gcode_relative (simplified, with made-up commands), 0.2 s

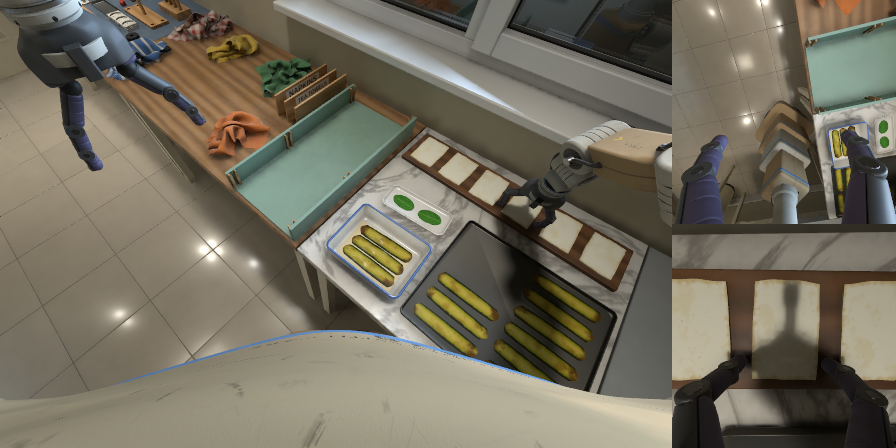R 480 -521 31, 15 -15 -98, -71 -70 0, 87, tips 0 -51 146, 0 52 147. L 378 269 397, 0 0 -100, 61 -79 0, 126, tips 0 75 146, 0 -74 147. Base. Head 0 60. Camera 84 -1 663, 49 0 -87, 0 -100 0

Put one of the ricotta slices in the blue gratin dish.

T1 G91 G1 X0.3 Y-0.2 Z-1.2 A0.0 B0.0 C0.0 S86.6
